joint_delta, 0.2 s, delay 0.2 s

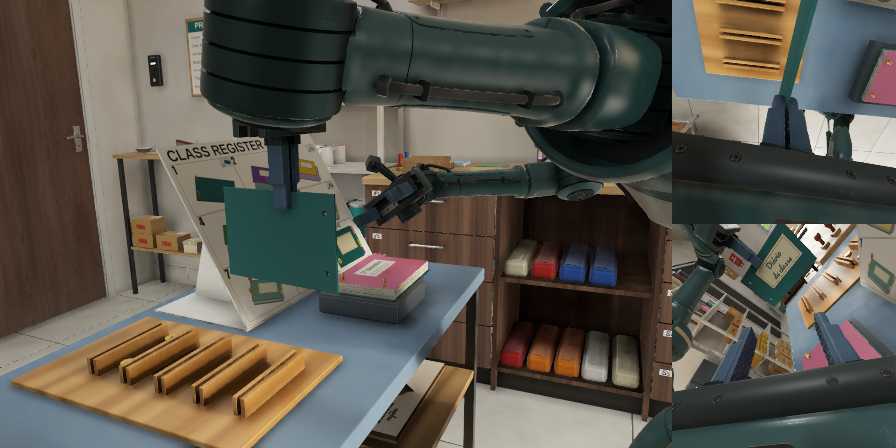R joints 55 22 -66 76 -36 60 -51, 455 77 151, -28 96 -4, 77 20 -61, 64. L joints 102 76 -86 118 -80 103 54, 368 339 216, -1 0 -100, 19 -98 -1, 2. Torso joints 400. Base. Camera -121 743 322, 69 -69 -22, -71 -70 -3

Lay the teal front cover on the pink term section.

R495422522485456473292500 L481448533481501508057498 T501
